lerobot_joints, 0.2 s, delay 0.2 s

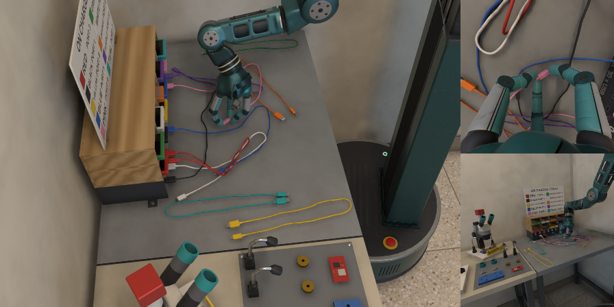R joints -15 21 61 27 -109 33, 439 158 35, 11 13 -98, 94 -33 6, 18, tips 0 -9 153, 28 16 153, -9 5 153. Torso joints 765. Base. Camera 245 1081 1058, 13 -61 -78, -99 -14 -6
{"j1.pos": -14.6, "j2.pos": 21.4, "j3.pos": 61.2, "j4.pos": 27.2, "j5.pos": -108.6, "j6.pos": 32.7, "grip.pos": 12, "thumb_x.pos": 0.0, "thumb_y.pos": -9.1, "thumb_z.pos": 152.9, "index_x.pos": 27.6, "index_y.pos": 15.9, "index_z.pos": 153.2, "middle_x.pos": -9.0, "middle_y.pos": 5.2, "middle_z.pos": 152.8, "t1.pos": 765.1, "forward.pos": 0.0, "left.pos": 0.0, "turn_left.pos": 0.0}

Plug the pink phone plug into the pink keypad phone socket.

{"j1.pos": -14.6, "j2.pos": 21.4, "j3.pos": 61.3, "j4.pos": 27.2, "j5.pos": -108.6, "j6.pos": 32.7, "grip.pos": 0, "thumb_x.pos": 0.0, "thumb_y.pos": -5.0, "thumb_z.pos": 150.6, "index_x.pos": 18.3, "index_y.pos": 11.0, "index_z.pos": 154.0, "middle_x.pos": -5.0, "middle_y.pos": 3.2, "middle_z.pos": 150.8, "t1.pos": 765.1, "forward.pos": 0.0, "left.pos": 0.0, "turn_left.pos": 0.0}
